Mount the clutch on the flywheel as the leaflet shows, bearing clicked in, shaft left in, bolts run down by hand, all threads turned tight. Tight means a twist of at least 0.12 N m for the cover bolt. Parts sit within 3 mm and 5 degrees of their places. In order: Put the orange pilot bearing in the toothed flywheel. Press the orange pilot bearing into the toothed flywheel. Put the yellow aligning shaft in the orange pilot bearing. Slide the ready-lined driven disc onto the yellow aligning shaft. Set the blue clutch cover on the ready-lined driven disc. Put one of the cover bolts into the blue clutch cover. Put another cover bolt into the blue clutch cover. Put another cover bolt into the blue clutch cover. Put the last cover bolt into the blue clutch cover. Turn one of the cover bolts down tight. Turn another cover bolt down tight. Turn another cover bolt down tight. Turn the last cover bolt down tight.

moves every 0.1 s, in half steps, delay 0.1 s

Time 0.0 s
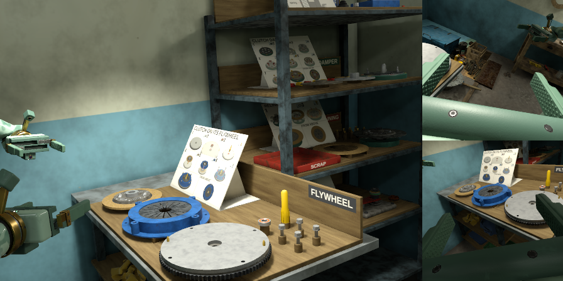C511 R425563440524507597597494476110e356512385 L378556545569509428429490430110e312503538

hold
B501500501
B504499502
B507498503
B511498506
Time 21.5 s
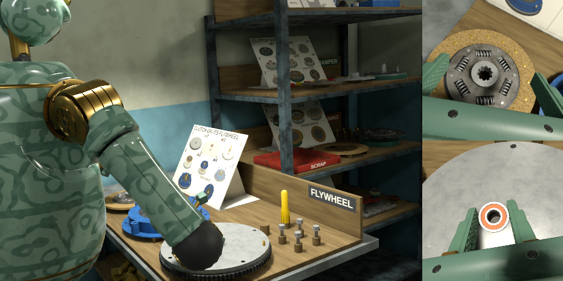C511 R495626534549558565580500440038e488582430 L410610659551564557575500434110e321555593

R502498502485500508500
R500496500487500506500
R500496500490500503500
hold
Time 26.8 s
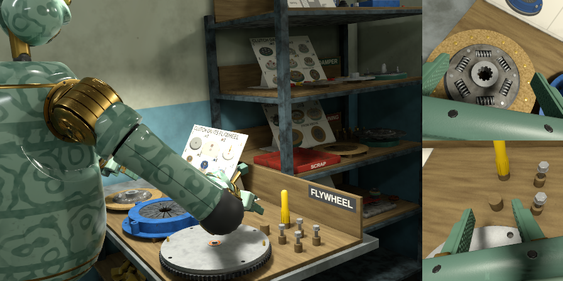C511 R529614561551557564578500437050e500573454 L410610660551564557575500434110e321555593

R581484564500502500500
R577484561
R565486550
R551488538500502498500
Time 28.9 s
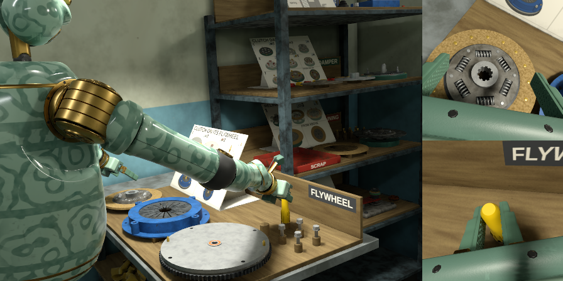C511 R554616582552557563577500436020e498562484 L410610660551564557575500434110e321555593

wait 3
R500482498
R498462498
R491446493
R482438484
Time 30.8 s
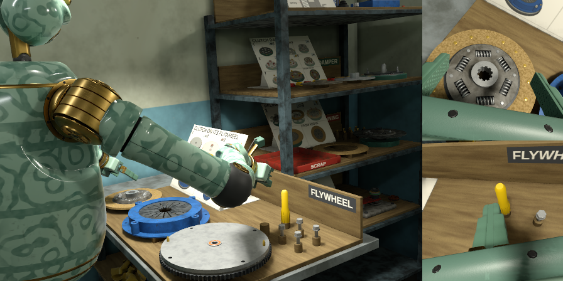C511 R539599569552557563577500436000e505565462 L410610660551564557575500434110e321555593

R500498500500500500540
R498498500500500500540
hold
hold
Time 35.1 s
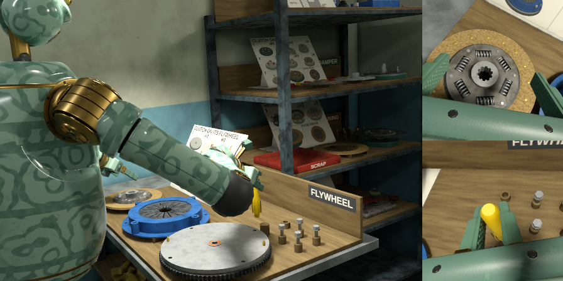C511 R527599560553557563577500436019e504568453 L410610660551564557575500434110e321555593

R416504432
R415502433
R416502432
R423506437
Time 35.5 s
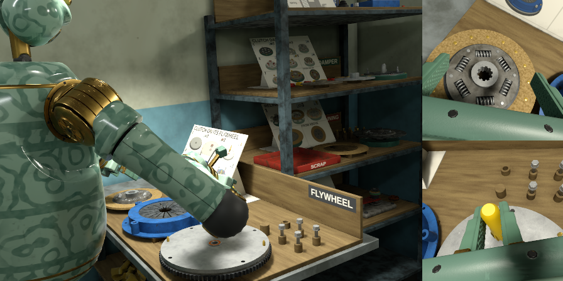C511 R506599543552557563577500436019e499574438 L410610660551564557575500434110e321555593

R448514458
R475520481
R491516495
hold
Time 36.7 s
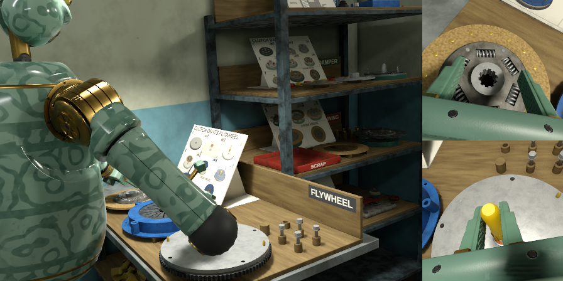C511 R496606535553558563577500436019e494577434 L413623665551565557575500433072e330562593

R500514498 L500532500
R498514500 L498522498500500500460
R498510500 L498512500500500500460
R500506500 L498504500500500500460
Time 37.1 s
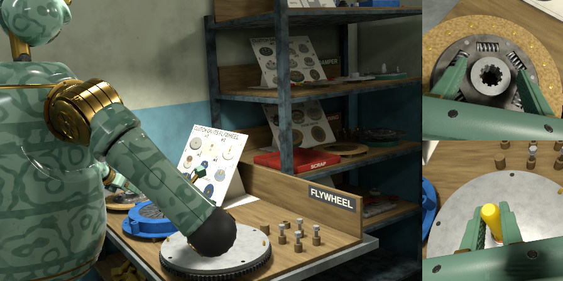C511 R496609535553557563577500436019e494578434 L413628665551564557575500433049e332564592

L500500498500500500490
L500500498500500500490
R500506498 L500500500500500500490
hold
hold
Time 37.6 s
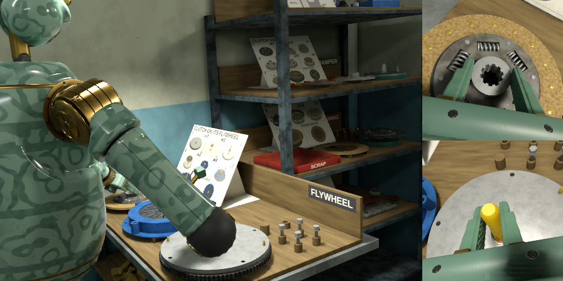C511 R496609535553557563577500436019e494578433 L413628665551564557575500433049e332564592

R500506500
hold
hold
R500506500500500500526
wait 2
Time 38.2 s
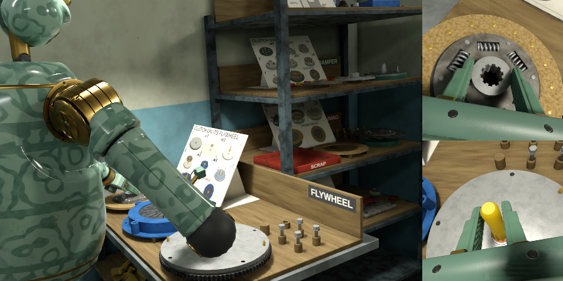C511 R496610535553557563577500436040e494578433 L413628665551564557575500433049e332564592

hold
R504490503 L500490500
R512474513 L502474500
R520460517500502502500 L503450496
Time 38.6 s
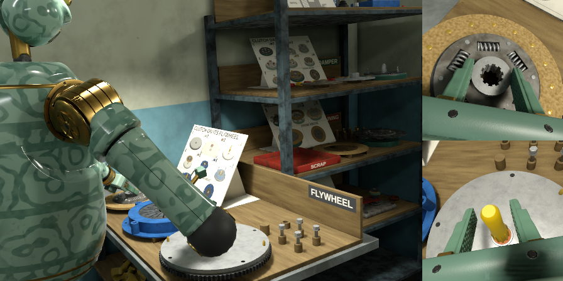C511 R497608537553557563577500436045e495577435 L413627665550566556575500433049e331563592

R526452517501504504500 L509428491
R534460502499510510500 L520418469504504497500
R541484476498518518500 L539426440503508496500
R545500458499524522500 L554436422503510496500
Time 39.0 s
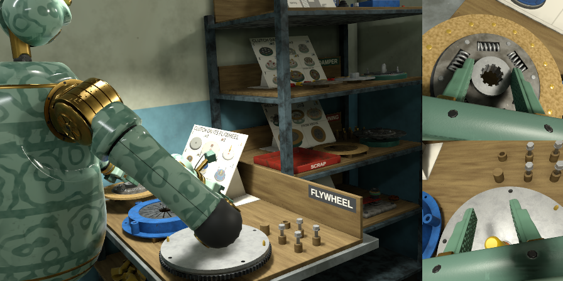C511 R503600538553561559573504431045e497576437 L415615660550566556574501432049e328559593

R544506454501526524500 L560444416501512496500e503512494
R546506454501528526500 L561444413501512496500e509514493
R544508454499528526500 L561448413503512496500e518514498
R542506454499526524500 L563452415503512496500e526516499
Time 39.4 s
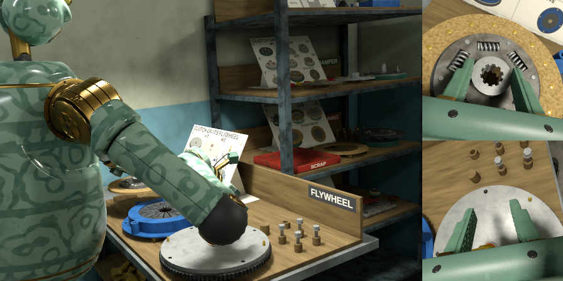C511 R515602527550572548553518417045e500570430 L429605639555565552568501426049e329562592

R544504454499526524500 L569458412501512496500e536522499
R544506454499526524500 L569460414501512496500
R543506456499526524500 L569462412501512496500
R541504456499526526500 L569462412501512496500
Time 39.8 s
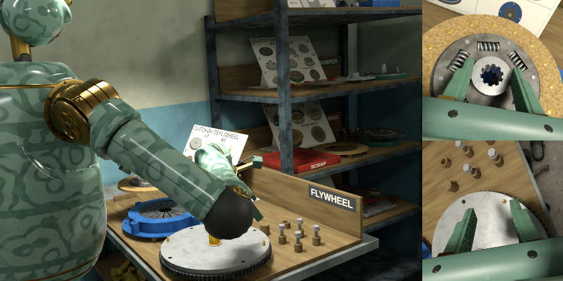C511 R525603518544581538531526409045e502565424 L444599620559565547562501421049e338567591

R540504454499526526500 L569464412501514496500
R542504454499526524500 L567466413500514498500
R543504456499526524500 L567466413500512498500
R541504456499526524500 L565468413501512496500e572524477
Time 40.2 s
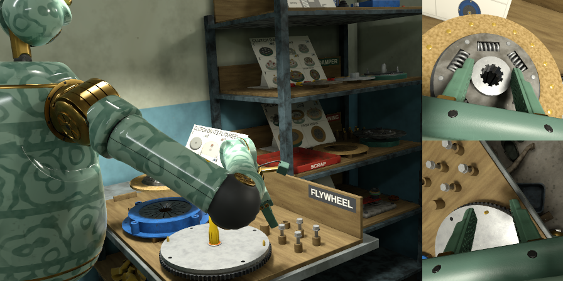C511 R534605508534589530506530405045e505558420 L459593601563566541554501416049e354572589

R539504457499526526500 L563470411501512496500
R539504459499526524500 L557474410500512498500
R541504456499526524500 L556476406499512496500
R541502456499526526500 L554482404499512496500
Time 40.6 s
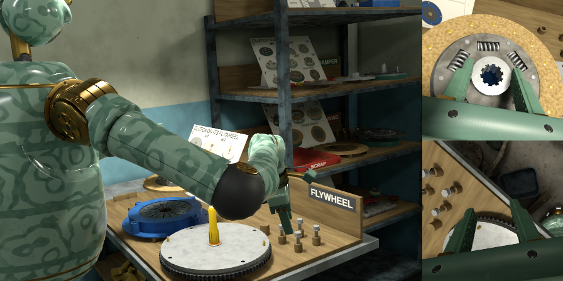C511 R543606499521595524480528406045e506553417 L473589582567565536547500412049e370576583

R539502457499526524500 L550486401500512498500
R535502461499524522500 L546488401500510498500
R528502470500520518500 L543490400500510498500e559512446
R518500482499512510500 L541492398500512498500
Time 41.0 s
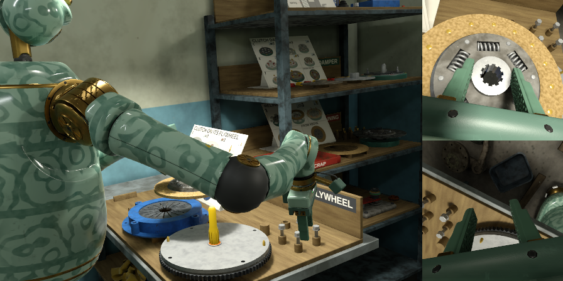C511 R552607491508597522459523412045e507551418 L484588560570565531540500408049e384578572

R505498491501504504500 L539492396500512498500
L539492398500510498500
L538494402500510498500
L528496424500510498500
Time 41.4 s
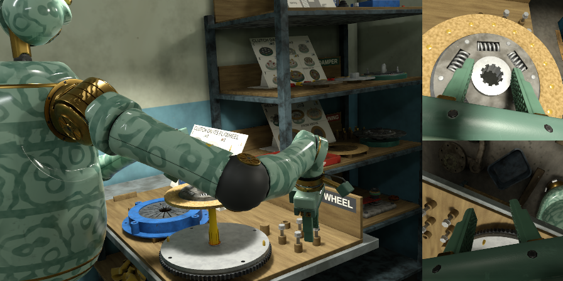C511 R553607490507597522457523413045e508551418 L493588540572564526534500406049e394579563

L513502460
R498498500 L501504490
hold
hold
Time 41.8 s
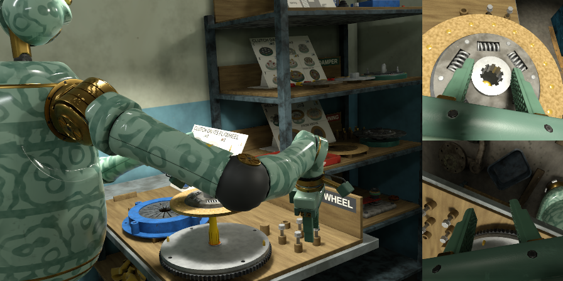C511 R553607490507597522457522412045e508551418 L496590533573564523531500405049e399578558

hold
hold
hold
R496496499 L494492499
hold
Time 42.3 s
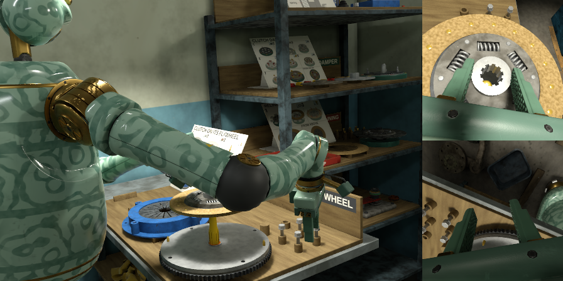C511 R553607490507597522457522412045e508551418 L496590533573564523531500405049e398578558

hold
hold
L496498499
L494506497
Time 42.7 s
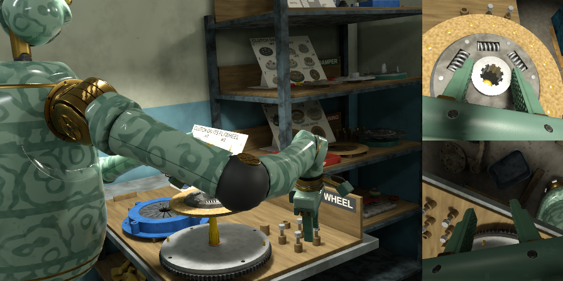C511 R552607490507597522457522412045e508551418 L496590533573564523531500405049e398578558

L491516495
L493522495502498500500
L494526499
L496528499
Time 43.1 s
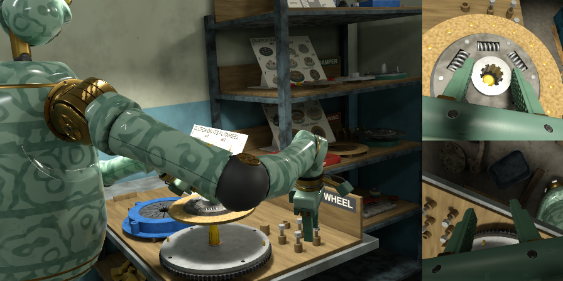C511 R552607490507597522457522412045e508551418 L495596532573564524531501405049e396579558

L496534499
L496534499
L494528499
L494518499
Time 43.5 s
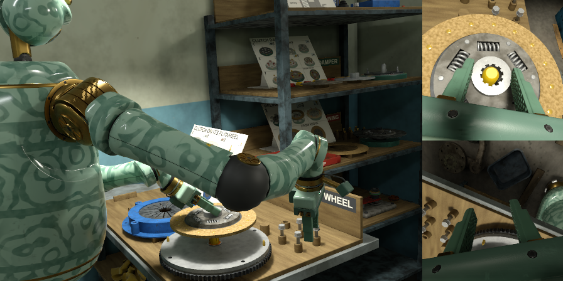C511 R552607490507597522457522412045e508551418 L495605532573564524531501405049e395580558

L496506499
hold
hold
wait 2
L498500498
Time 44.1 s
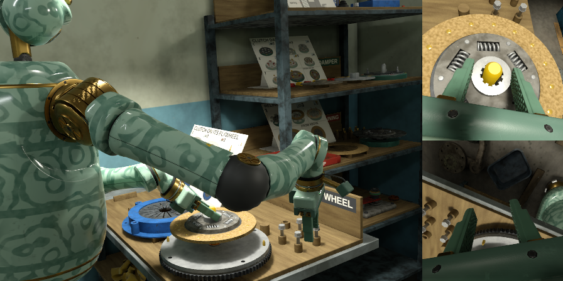C511 R552607490507597522457522412045e508551418 L495607532572565524531501405049e394581558

L498508498
L496514501
L496516501
L496520499
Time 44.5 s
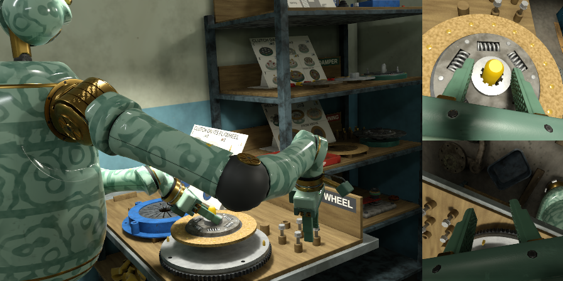C511 R552607490507597522457522412045e508551418 L496610532573564524531501405049e394581558

L496522499
L496524499
L496524499
L496520499
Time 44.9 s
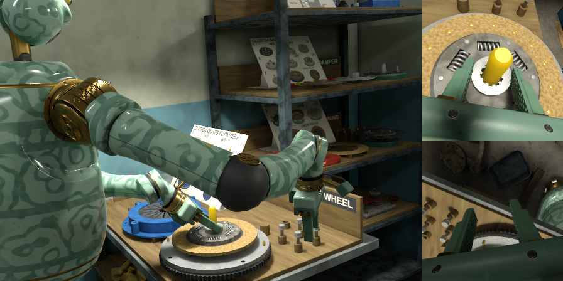C511 R552607490507597522457522412045e508551418 L496618532573564524531501405049e393582557

L496514499
hold
hold
L496498499
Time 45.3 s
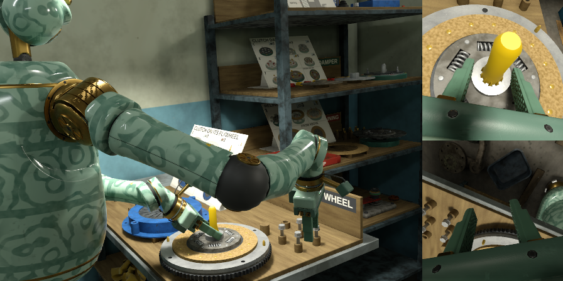C511 R552607490507597522457522412045e508551418 L496621532573564524531500405049e393582557

hold
L498504498500500500519
hold
hold
hold
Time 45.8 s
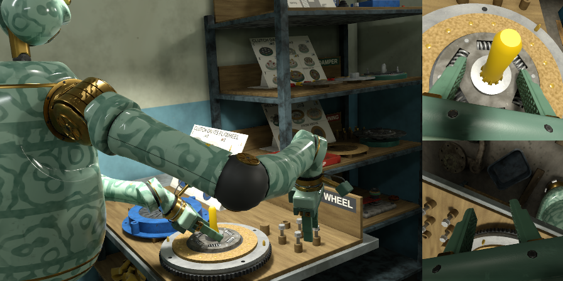C511 R552606490507597522457523412045e508551418 L495621532573564524531500405068e393582557

L498498500
L496480501
L490462497
L462456491
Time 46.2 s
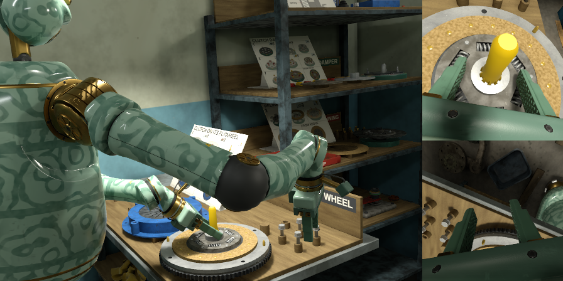C511 R552606490507597522457523412045e508551418 L495618532573564524531500405068e393582557

L436458486498498502476
L434472503492490501500
L447488525486480502500
L457498544482474504500
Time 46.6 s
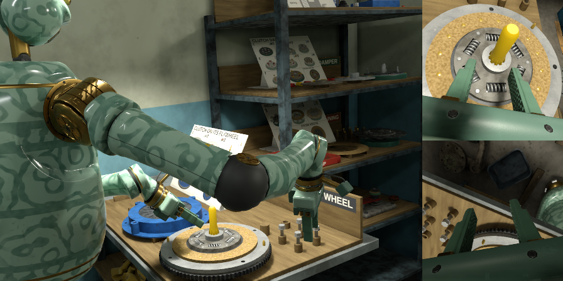C511 R552606490507597522457523412045e508551418 L481610533571566525538495408044e383587559

L465504553480472505500
L465508555478470505500
L465508557478470505500e467516492
L467506557478470505500e471514494
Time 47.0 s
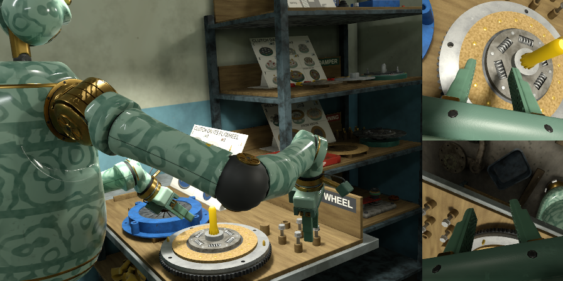C511 R552606490507597522457523412045e508551418 L474612545562573528557482420044e375590559

L467506555478470505500
L467506553478470505500
R496498503 L467506553480470505500
R483500520498502502500 L467506553480472505500
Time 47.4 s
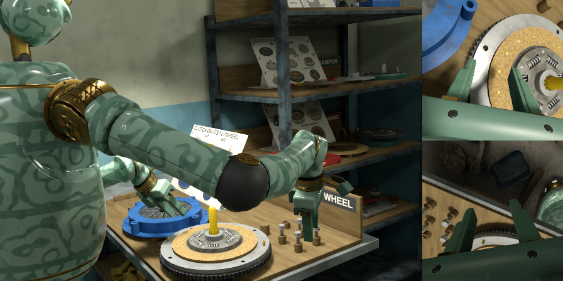C511 R552606490507597522457523412045e508551418 L467613556554579528573473437044e371592558

R465502541499504504500 L467506553478472503500
R450504561499504506500 L467506553478470503500
R439506575499504508500 L467504553480470505500
R436506579499504508500 L466504551480472505500
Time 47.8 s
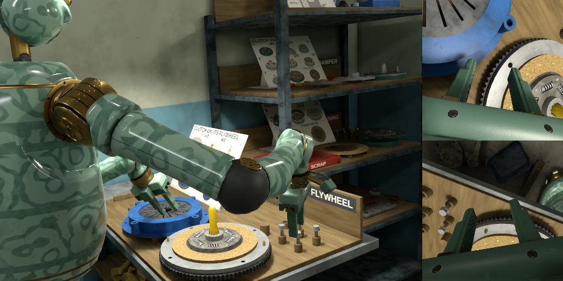C511 R542608502503598521453520414045e509555426 L459615569545586525586466462044e366593559

R432506582499504510500 L467506553478470505500
R434506581499504510500 L469506553478472505500
R434506581499506508500e493530568 L469504553478472505500e498500500
R434506579499506508500 L466504551478470505500
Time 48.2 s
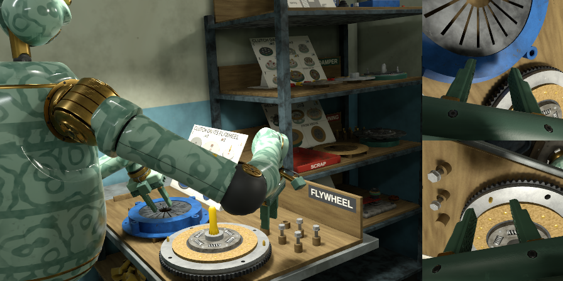C511 R527609521497598520449515415045e508562441 L452616581537591519593465488044e364593559

R434506579499504508500 L466504551478470505500
R436506579501504508500 L468504551480472505500
R434506581501506510500 L468504551480472505500
R434506581499506510500 L466504551478470505500
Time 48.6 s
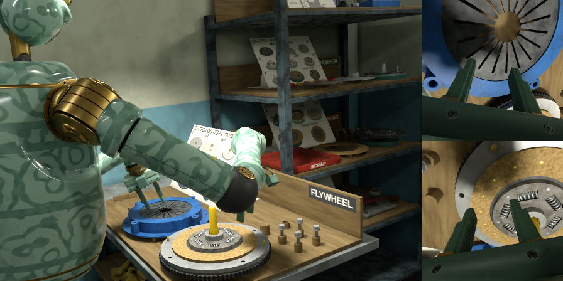C511 R513611539491598520445511418045e506566457 L445617592530595511594468515044e364592561

R432506580499504508500 L467504553478470503500
R434506579501504508500 L468504551480472503500e506490515
R436504579501506508500 L468502551480472505500e510490517
R434506579499506508500 L468502551478472505500
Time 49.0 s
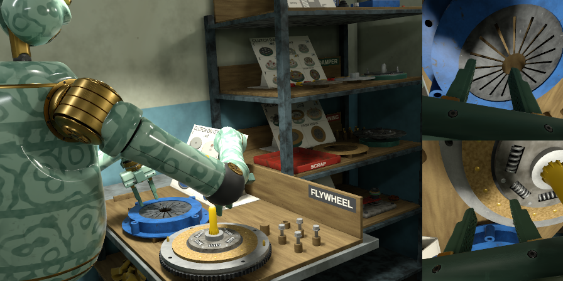C511 R500612554485597519441507419045e501567470 L439618602527596502589474538044e365590564

R434506581499504508500 L468504551478470505500
R432504582501504510500 L468502551478470505500
R435506577501506508500 L468502549478472505500
R448512563501504506500 L470502548480472503500
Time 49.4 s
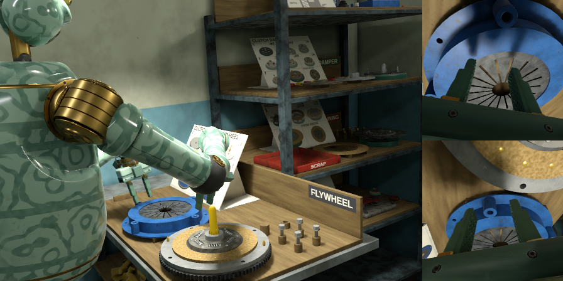C511 R483614575479596519438501422045e489565492 L431619615524597490577488562044e366585572

R462520545501502504500 L470502550480472503500
R481522525502502502500 L475500542482476504500
R495522507 L482500531488482504500
R500514498 L490500515494490501500
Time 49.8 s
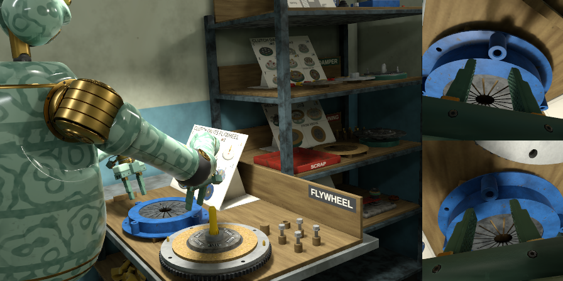C511 R478619581477595519437500423045e484564499 L426620623524595481566498575044e367581578

hold
hold
hold
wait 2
L502500498
